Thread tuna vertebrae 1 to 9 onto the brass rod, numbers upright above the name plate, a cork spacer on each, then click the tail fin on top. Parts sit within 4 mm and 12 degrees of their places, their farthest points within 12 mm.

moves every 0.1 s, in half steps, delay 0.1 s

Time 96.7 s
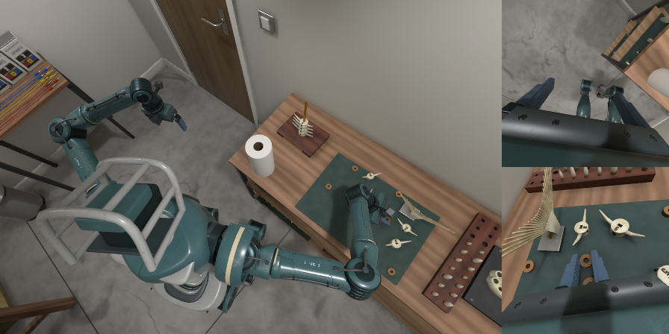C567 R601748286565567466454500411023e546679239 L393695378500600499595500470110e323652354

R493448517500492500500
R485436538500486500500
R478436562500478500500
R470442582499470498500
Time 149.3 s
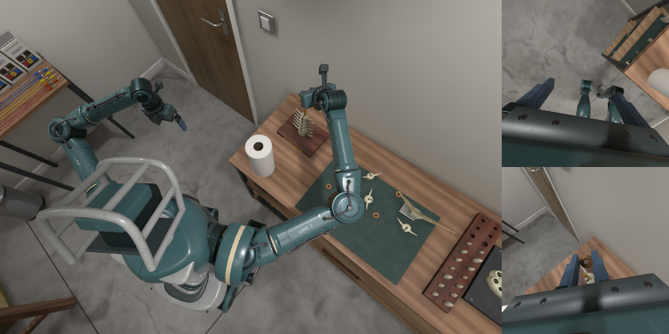C567 R528686395478567571595500530023e543670284 L393695379500600499595500470110e323652354

R493510473
R496514481
R500514493
R500516500500498500500
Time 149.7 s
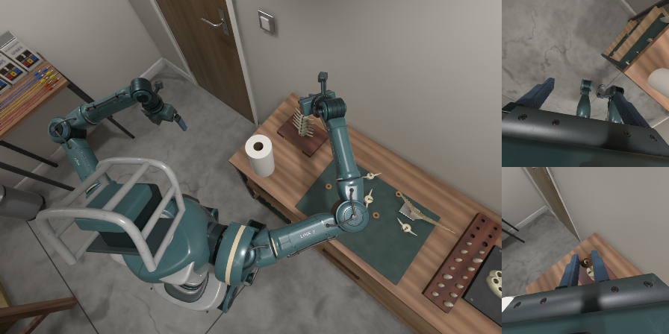C567 R528688391478567571595500530023e545672280 L393695378500600499595500470110e323652354

R500520500
R500538500
R500564500
R500578500
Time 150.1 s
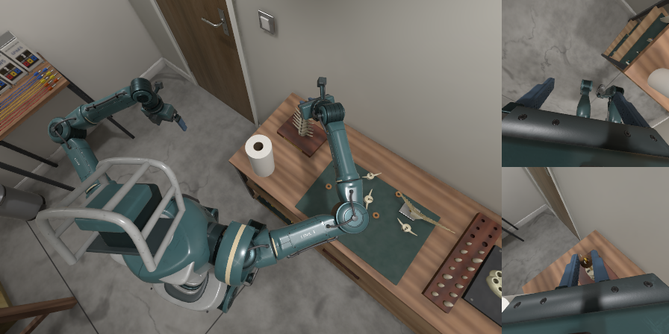C567 R527695391477567571595500531023e545674280 L393695378500600499595500470110e323652354

R500578500
R500562500
R500540500
R500520500
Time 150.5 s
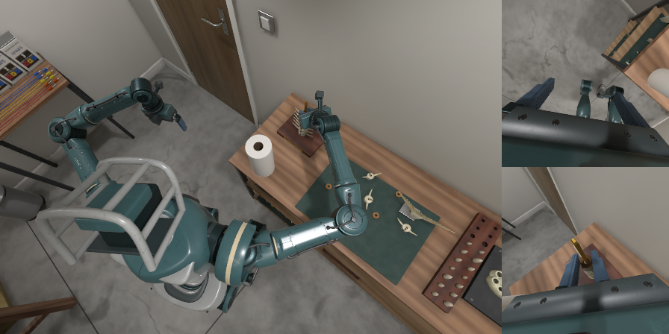C567 R527710391477567571595500531023e545680278 L393695378500600499595500470110e323652354

R500508500
hold
hold
R500502500500500500521
hold
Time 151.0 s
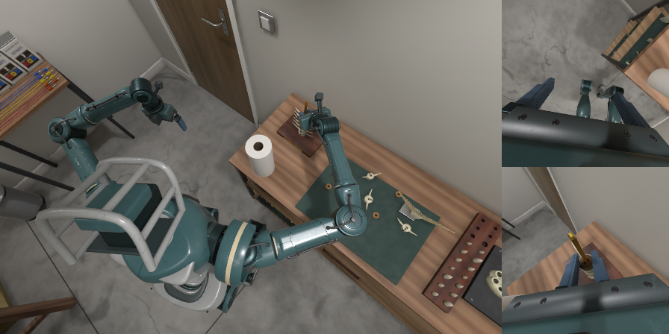C567 R527711391477567571595500531023e545680278 L393695378500600499595500470110e323652354

hold
hold
hold
hold
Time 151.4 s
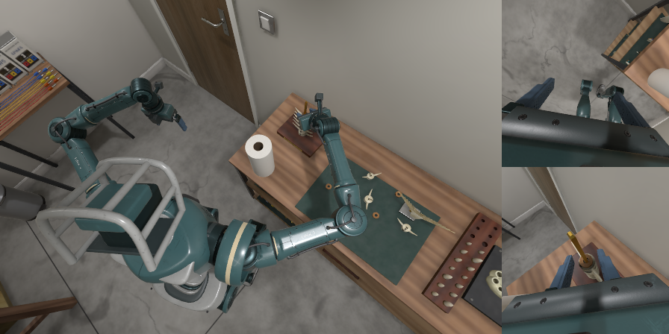C567 R527712391477567571595500531044e545680278 L393695378500600499595500470110e323652354

R500490497
R501476494
R507468475
R518468446
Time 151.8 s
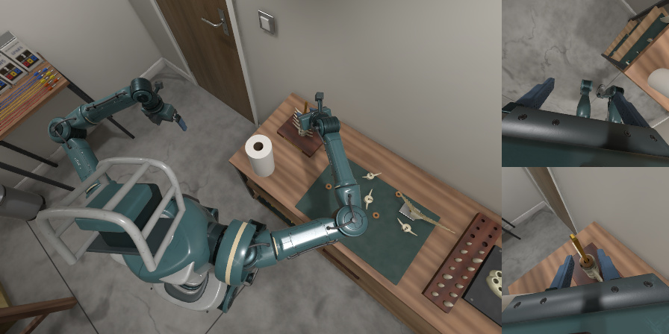C567 R528708390477566571595500531044e546679275 L393695378500600499595500470110e323652354

R528470419
R532476404
R536486398
R541494399
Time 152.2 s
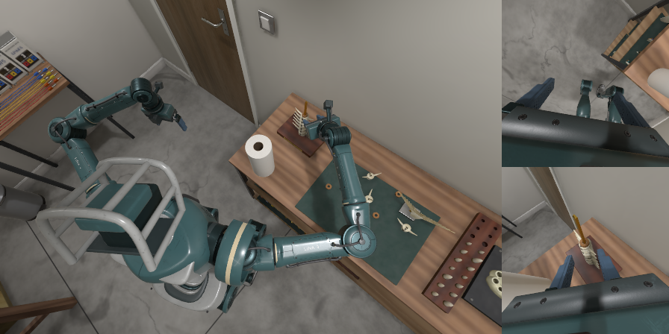C567 R534702371478566571595500530044e548677256 L393695378500600499595500470110e323652354

R550504405498500501500
R562516412
R570524419
R572530422500502500500
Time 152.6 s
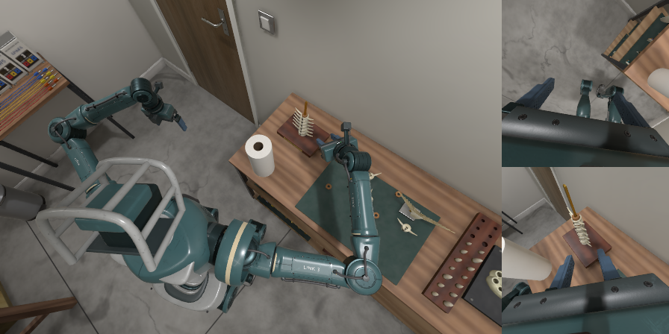C567 R546704351477567571595500530044e546676237 L393695378500600499595500470110e323652354

R573538423
R573544426499502498500
R568554430e487500465
R563560433e491504474
